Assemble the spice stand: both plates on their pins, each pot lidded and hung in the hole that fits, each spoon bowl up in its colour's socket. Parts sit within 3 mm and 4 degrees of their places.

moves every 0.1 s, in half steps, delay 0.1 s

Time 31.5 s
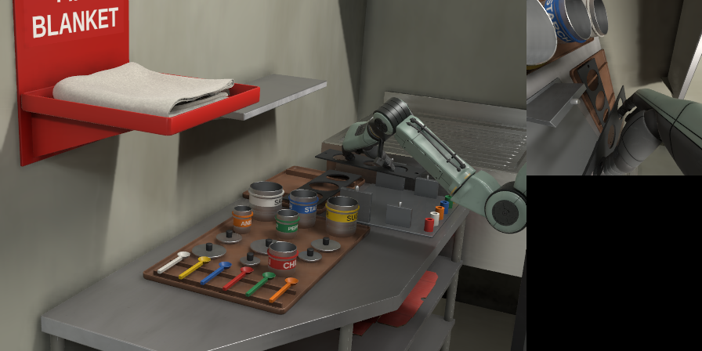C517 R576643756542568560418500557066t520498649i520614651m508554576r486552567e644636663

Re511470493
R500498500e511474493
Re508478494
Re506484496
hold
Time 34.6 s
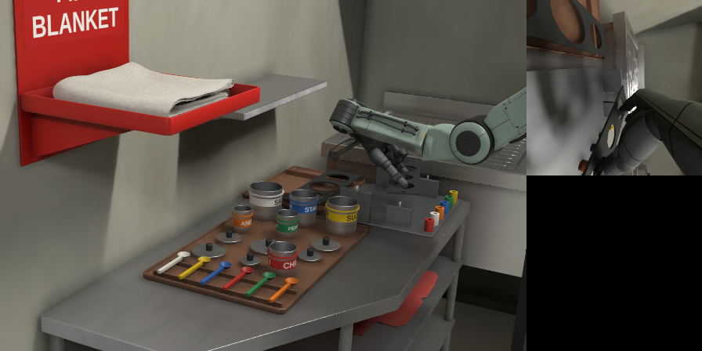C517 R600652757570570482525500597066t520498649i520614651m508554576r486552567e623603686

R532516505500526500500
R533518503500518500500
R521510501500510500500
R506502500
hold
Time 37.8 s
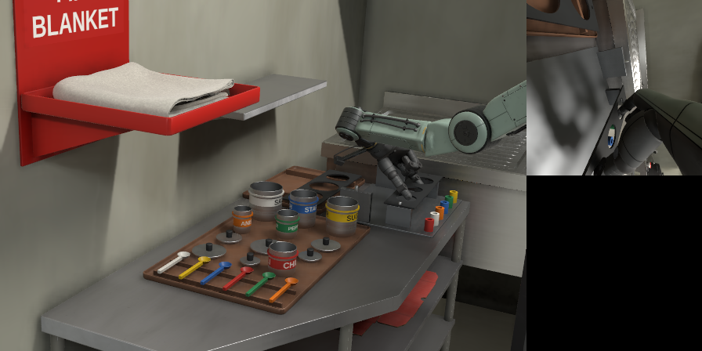C517 R606660758562574472543498590066t519498649i520614650m508554576r486552567e625602689

R503510499495500502500
R503508499
hold
hold
Rt499515502i501485502
Rt500505501i500495501
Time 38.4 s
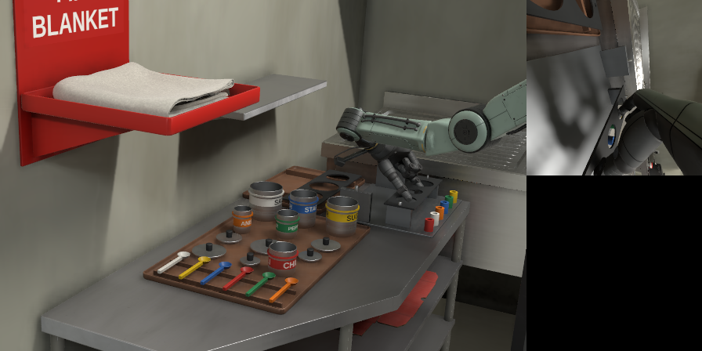C517 R607661758561574471543500590069t520496649i520615650m508554576r486552567e625602689

Rt500499500i500501500
hold
Rt500499500
Ri500500501
Rt500498500i500502500
Rt500498500i500502500
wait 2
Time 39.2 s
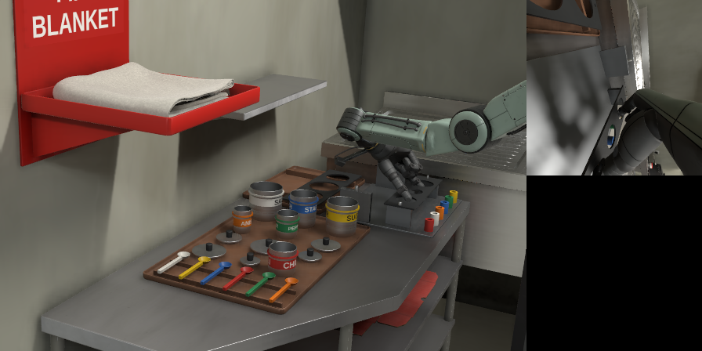C517 R607661758561574471543500590073t520493649i520617651m508554576r486552567e625602689

hold
R500482500
R500464500
R500460500m500499504r500499503
R500466500i500502499m500500507r500499506
R500480500t500499500m500500507r500499506
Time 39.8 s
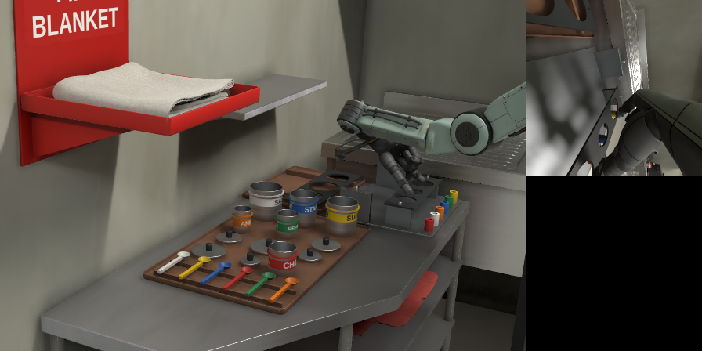C517 R607654758561574471543500590073t520493649i520617651m508553578r486551569e626603688

Rm500500507r500499507
Rm500499506r500499506
R500498500m500499505r500498505
Rr500499503
Ri501507498m499500506
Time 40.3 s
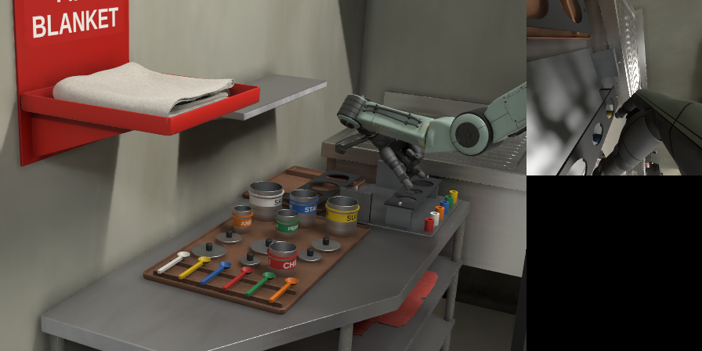C517 R607653758561574471543500590072t519492649i520614651m508553588r486549579e626603688

Rt500498499i505508498m498502524
Rt500496499i508510498m498526549
Rt500495499i508510498m500564553
Ri506508498m501562535
Rm502542513
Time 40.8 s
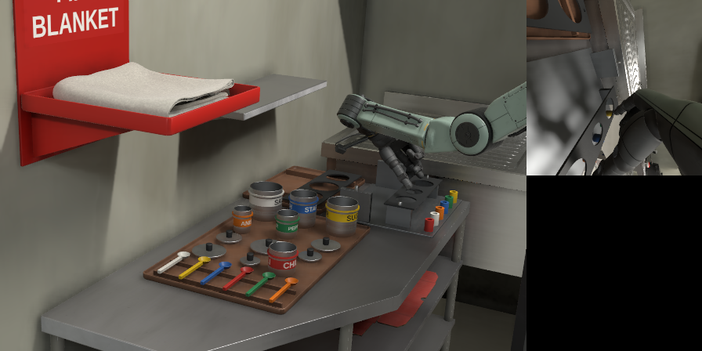C517 R607653758561574471543500590101t519488648i528623650m507593646r486548579e626603688

Rm501521501
Ri501500500
R499498502500498500500t500501501i500498501m500502499
R492492506499492504500t500501500m500501499
R482486509497486508500t500507502i500497501m500497500r500500499
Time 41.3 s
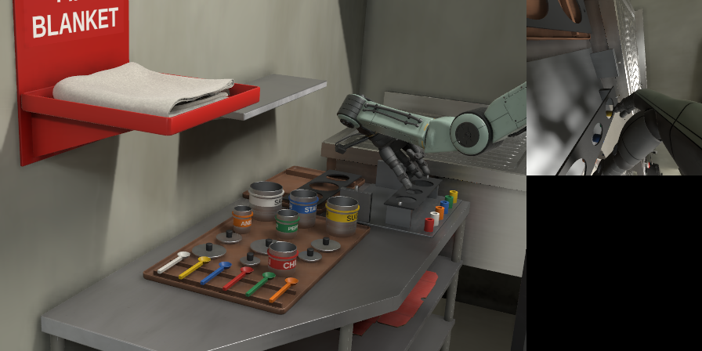C517 R606652758561574472542501591115t519487647i531624650m508623650r486548579e626603688

R474490512498480512500t500503501m500500499r500500501
R469496515497474514500t500504501m500498500r501500500
R467502514495472515500t500510502i500495501m500494500r500500498
R467506516495472515500t500501500i500501500m500499500r500499500
R469506517495472515500t500497499i500501499r500500501
